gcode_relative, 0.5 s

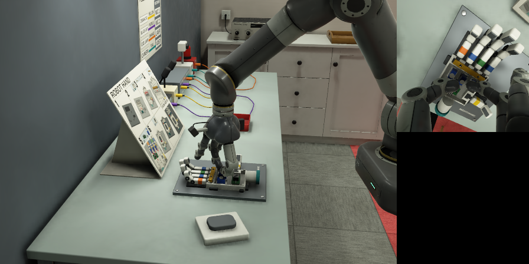R 540 -78 45, 0 1 -100, 39 -92 -1, 13, tips 0 -19 158, 30 114 166, 0 17 160, -30 117 163. Camera 578 1099 643, 2 -93 -38, -100 -3 0

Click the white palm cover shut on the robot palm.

G91 G1 X0.3 Y0.0 Z47.7 A0.0 B0.0 C0.0 S12.8
M100 (index) 0.0 4.0 -4.0
M100 (ring) 0.0 6.9 -6.1
